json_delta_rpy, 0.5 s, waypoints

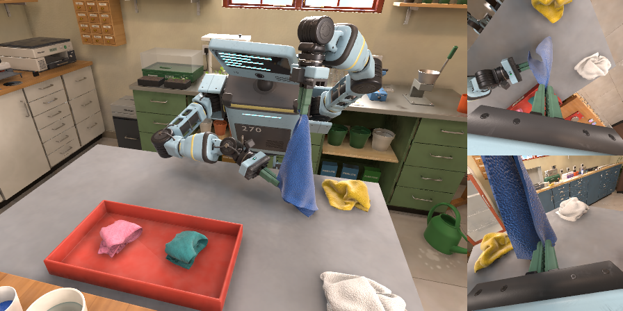R 545 105 919, 45 85 -27, 88 -47 0, 3. L 546 154 1181, 17 -2 -99, 81 58 13, 4. Base. Camera 1348 124 1476, -85 -18 -50, -22 98 2

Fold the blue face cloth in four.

{"right": {"rotation": {"roll": 0.0, "pitch": -0.1, "yaw": 0.8}, "grip": 0.02}, "left": {"position": {"x": 0.0, "y": 0.0, "z": 0.1}, "rotation": {"roll": 0.0, "pitch": 0.0, "yaw": 0.1}, "grip": 0.01}, "base": {"forward": 0.1, "left": -0.2, "turn_left": 0.0}}
